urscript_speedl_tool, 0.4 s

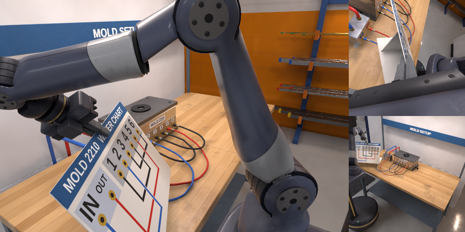R -181 251 501, 44 70 56, 85 -52 -3, 2. Base. Camera 588, -1 39 92, 100 3 0

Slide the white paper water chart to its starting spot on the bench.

speedl(in_tool([0.096, 0.067, 0.113, -0.19, -0.22, 0.34]), a=5)
rq_move(255)
set_base([0.000, 0.000, 0.000])
